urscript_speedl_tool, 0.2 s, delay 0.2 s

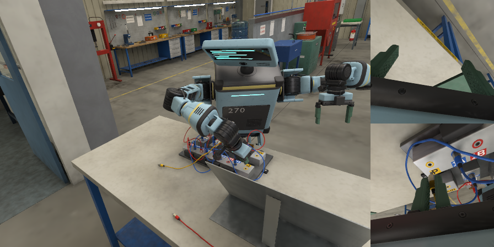R 199 582 756, 41 87 28, -56 0 83, 11. L 604 478 851, -2 98 -19, 99 0 -11, 110. Base. Camera 686, -4 45 89, 100 10 0

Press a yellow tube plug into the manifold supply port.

speedl(in_tool([0.006, 0.000, 0.009, 0.00, -0.03, 0.00]), a=5) # right
rq_move(255) # right
speedl(in_tool([0.000, 0.000, 0.000, 0.00, 0.00, 0.00]), a=5) # left
rq_move(0) # left
set_base([0.000, 0.000, 0.00])
